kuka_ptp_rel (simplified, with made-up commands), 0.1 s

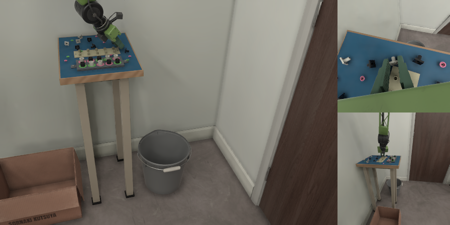R joints 1 67 95 29 -19 -15, 1033 -48 805, 56 -17 -81, -28 -96 0, 20. Torso joints 816. Camera -46 -848 1401, 73 37 -58, 47 -88 4

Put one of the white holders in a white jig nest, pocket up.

GRIP(12.5)
